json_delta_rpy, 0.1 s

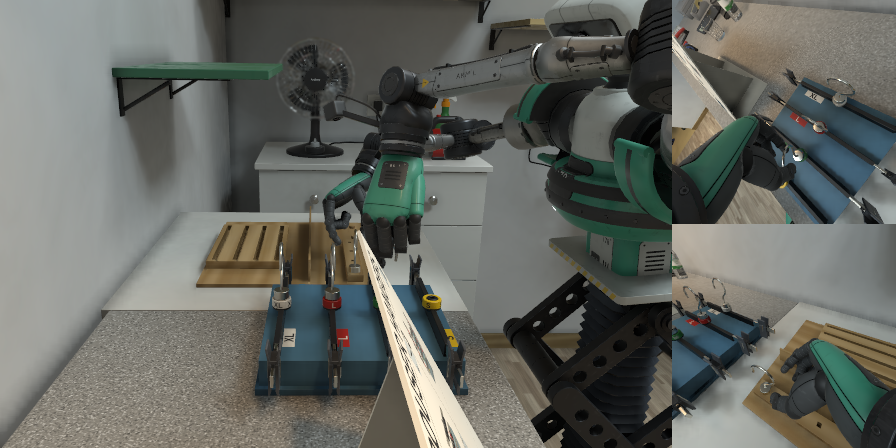R 479 -81 77, -13 56 -82, 97 22 0, 20, tips 15 22 124, 15 71 126, 7 43 74, -10 40 66, -22 39 59. L 451 195 150, -12 -31 -94, -34 -88 33, 8, tips 15 -30 124, 16 -63 125, 6 -43 74, -10 -40 66, -21 -39 59. Base. Camera 553 926 421, -4 -95 -30, -100 4 2

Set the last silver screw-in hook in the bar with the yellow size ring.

{"left": {"rotation": {"roll": 0.0, "pitch": 0.1, "yaw": -12.4}, "grip": 0.06, "thumb": {"thumb_x": 0.9, "thumb_y": -3.6, "thumb_z": -0.9}, "index": {"index_x": 0.8, "index_y": 3.7, "index_z": -0.9}, "ring": {"ring_x": 0.0, "ring_y": 0.0, "ring_z": -1.6}, "little": {"little_x": 0.5, "little_y": 0.0, "little_z": -1.7}}}
